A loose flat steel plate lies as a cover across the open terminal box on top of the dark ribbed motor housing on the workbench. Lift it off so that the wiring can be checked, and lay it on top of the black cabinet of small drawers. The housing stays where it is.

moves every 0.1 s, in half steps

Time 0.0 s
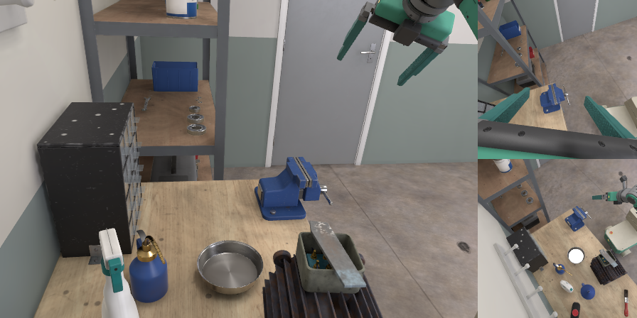C527 R575540445491574566593530479128e619557343

R500500500500500500460
R495502497498502502460
R489506494495508507460
R481512487490514512471
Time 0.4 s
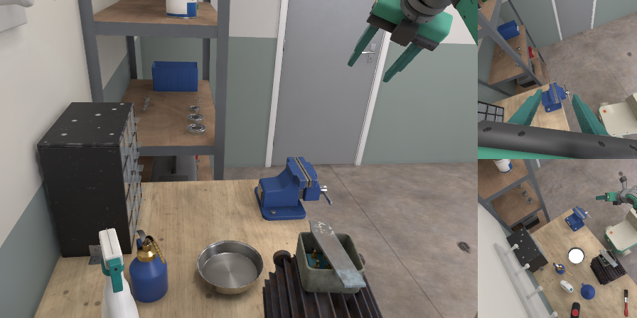C527 R573541444491576565591532475059e619557343

R475518482485520517500
R472522477481524522500
R470522477481524522500e487494508
R471522475481526520500e508474499
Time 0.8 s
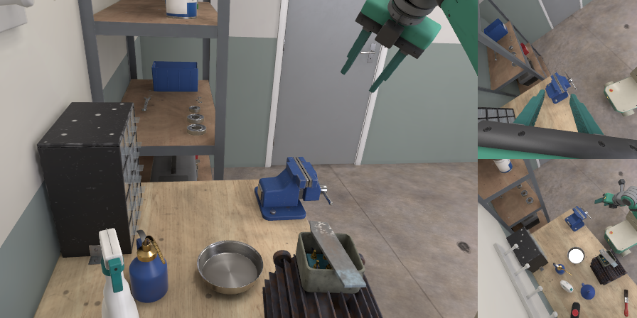C527 R568546440490582556580540455059e615558346

R471524475479526520500e525456492
R472524470479526518500e521460494
R473522472481528518500e520462497
R473522472480528516500e516466497
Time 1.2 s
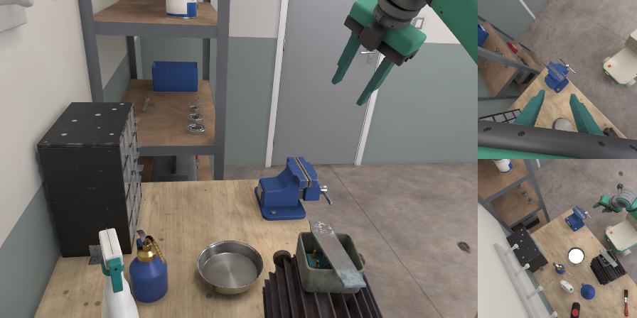C527 R562551434490588546562542434059e619549345

R476522470480528516500e518462499
R476524470480528514500e512468500
R478524467480530514500e516464501
R476524470480530512500e511468502
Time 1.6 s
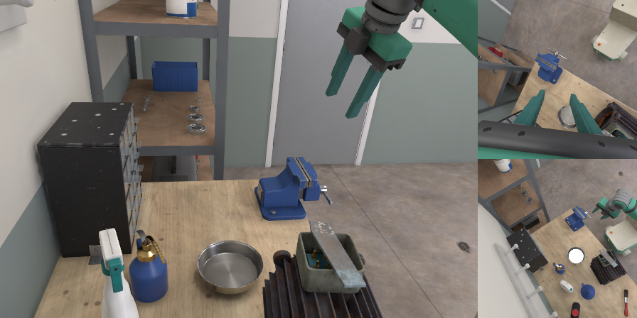C527 R557555428490593536545537419059e622542345

R480524467479530510500e499484506
R480524469479530510500e499484506
R480522467479530510500e507474505
R482522467479532508500e503480506
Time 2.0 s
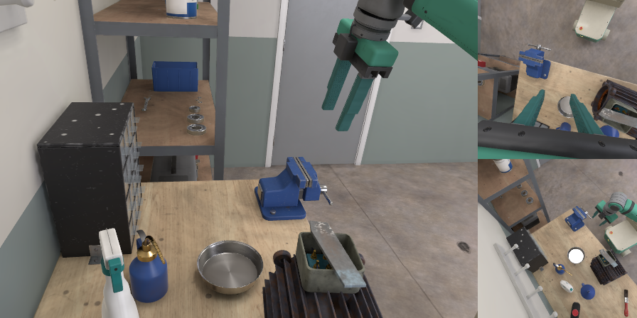C527 R552561420490597523519524405059e623538346

R484522464481532505500e497486507
R484522464480532503500e505474507
R486522464480532503500e505474507
R486522464480532501500
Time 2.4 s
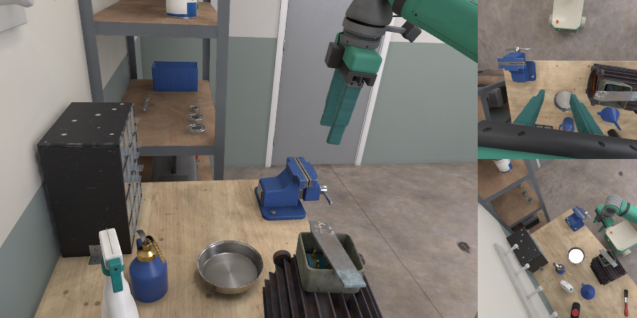C527 R549566412492599511495511401059e623534347

R486522464480532501500
R486520464480532500500e491498506
R487518462479532498500e503474508
R489518461479532498500e508468509
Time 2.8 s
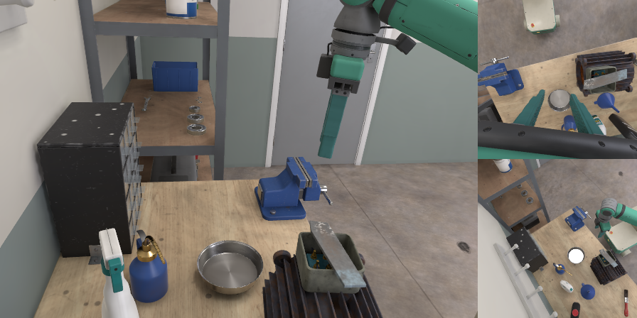C527 R546570404494600498471496404059e622532348

R489516461481532497500e501482506
R489516459481532495500e493496505
R489516459481532493500e491500506
R491516459480532491500
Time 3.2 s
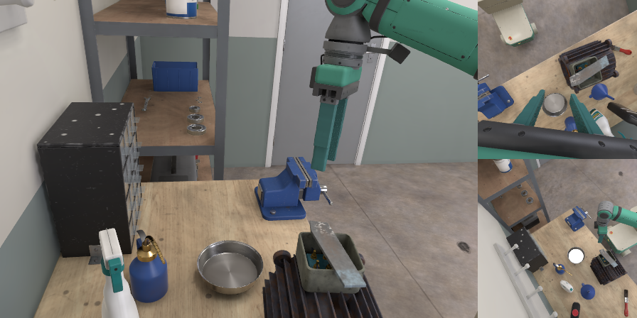C527 R544574395496599485448486416059e621530349

R491514459482530491500e495490507
R493514461482530489500e506468511
R495514460482532489500e506470511
R495512458481532487500e499486506
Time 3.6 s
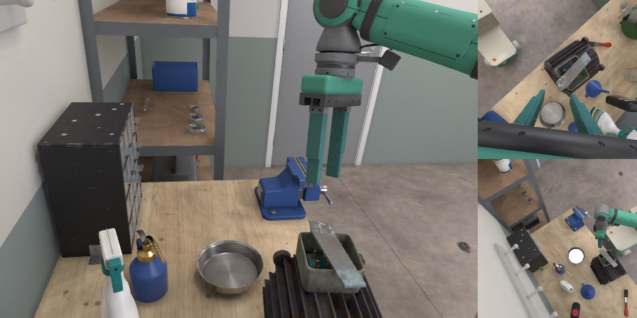C527 R543577388499597474431481430059e621526351

R496512456483530487500e495498505
R499512460483530485500e494500503
R501514459483530485500e494500503
R501514459483528483500e496498503
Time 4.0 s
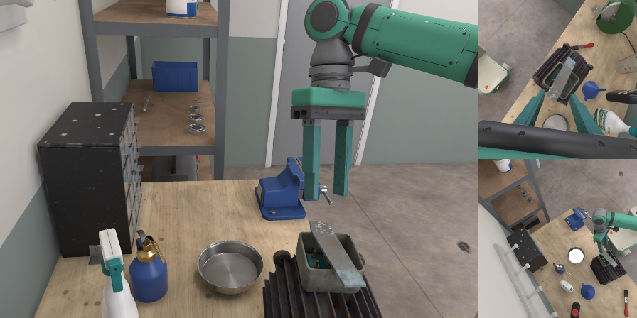C527 R543580377504592461414483453059e620526352

R503512459484528480500
R504512463487526482500
R504510467487522484500
R504508475490516488500
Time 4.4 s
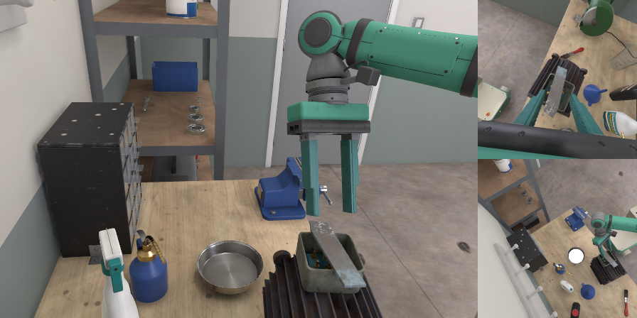C527 R543583370508587451405492470059e620526352

R502506486494512491500
R502504489497506494500
R501502496498502498500
hold
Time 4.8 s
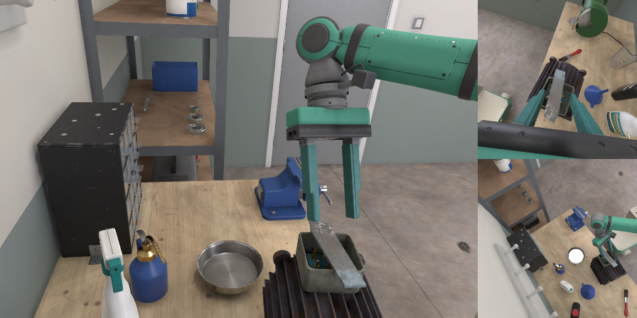C527 R544583368508586449404494474059e619526352

hold
R500502498500500498500
R503518491497506494500
R503536485494510491500
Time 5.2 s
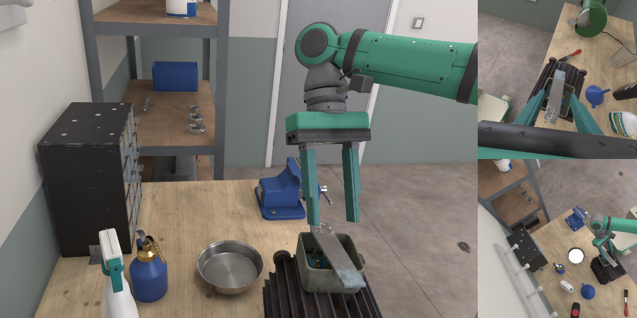C527 R544586367509585447403496477059e619527352

R503544485494510491500e495514497
R503542491497508492500
R501532496
R500522498
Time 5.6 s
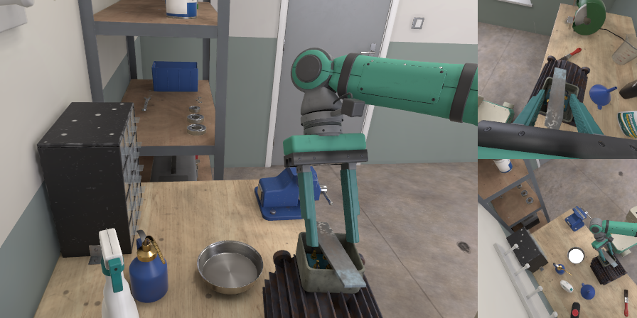C527 R544594365510583445402500482059e618530351

R500510500
hold
hold
R500500500500500500460
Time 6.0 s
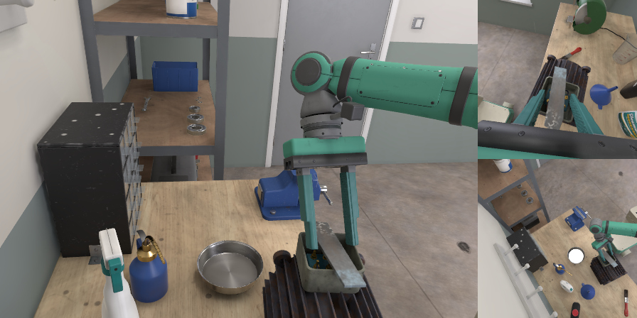C527 R544595365510583445402500482058e618531351

R500500500500500500460
R500500500500500500460
R500500500500500500490
R500500500500500500490
R500500500500500500490
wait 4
R500486500
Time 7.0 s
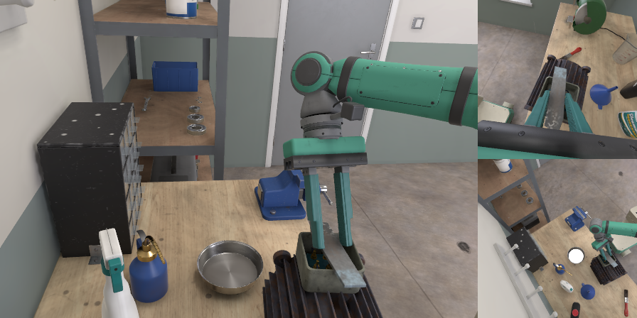C527 R545595365510583445402500482036e618531351

R498472500
R494456503
R491452508e495472517
R493468505
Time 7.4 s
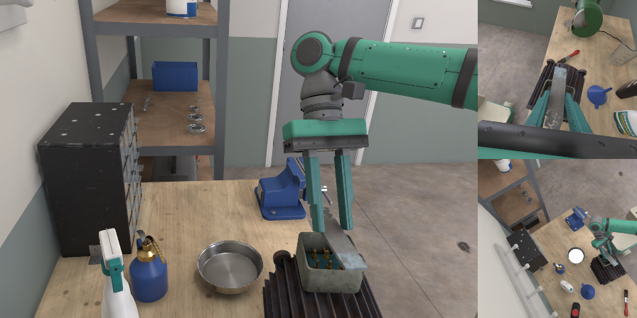C527 R543586366510583445402500482036e618527353

R498488502498500500500
hold
hold
R485488509500502498500
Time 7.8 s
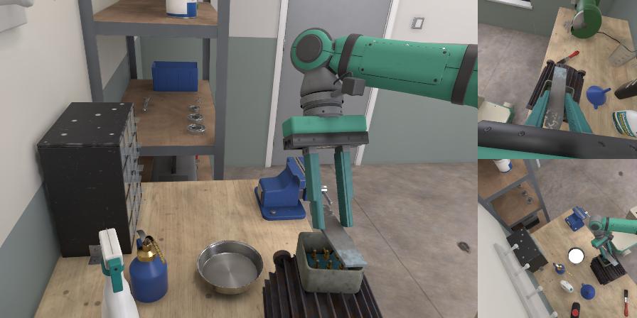C527 R543586366510583445402500482036e618526353

R467478520498506498500
R443466534498514500500
R428458543496520501500e453482547
R416456553496526501500e449480556
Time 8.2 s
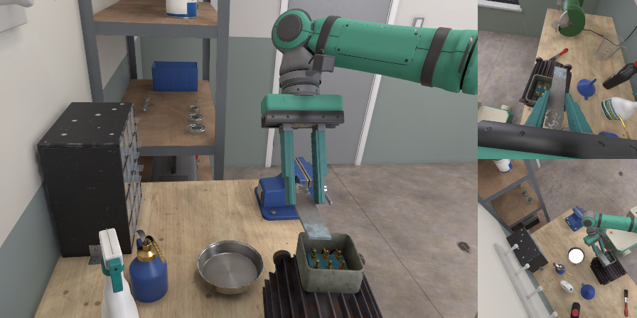C527 R530578374505582443400501493036e610524360

R410456556494532501500e449482558
R408462555494536501500e454488553
R408468555494538501500e460492548
R412472552494538503500e465494543
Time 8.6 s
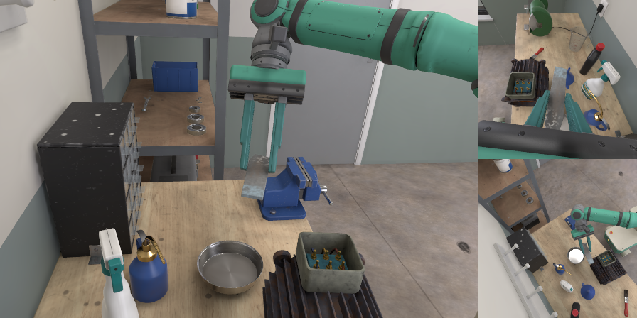C527 R511571385489580441402501519036e599522372

R416476551494540503500e472496537
R417480549494540503500e475500533
R419484549494540503500e477502528
R421488548495538505500e480504526
